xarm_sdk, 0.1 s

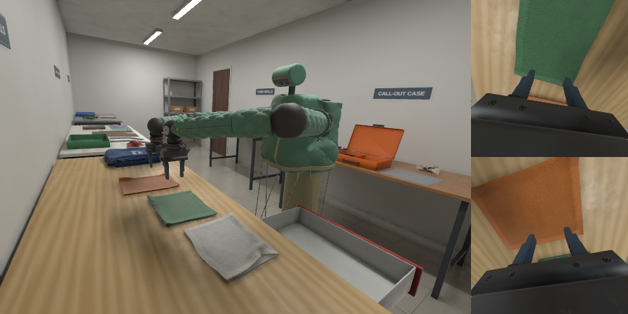R 830 -148 919, 0 0 -100, -100 -4 0, 56. L 800 91 931, -1 0 -100, 99 12 -1, 57. Base. Camera 1042 1045 1264, -49 -84 -24, -87 49 6
right.set_servo_cartesian([829.9, -148.2, 919.3, 179.9, 0.0, -88.0])
right.set_gripper_position(436)
left.set_servo_cartesian([800.3, 91.5, 930.9, -179.7, -0.2, 97.0])
left.set_gripper_position(439)
base.move(0.0, 0.0, 0.0)

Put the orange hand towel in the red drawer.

right.set_servo_cartesian([840.2, -171.2, 912.5, 180.1, -0.1, -87.3])
left.set_servo_cartesian([814.7, 52.0, 921.4, -179.9, 0.0, 96.4])
base.move(0.1, 0.0, 0.0)
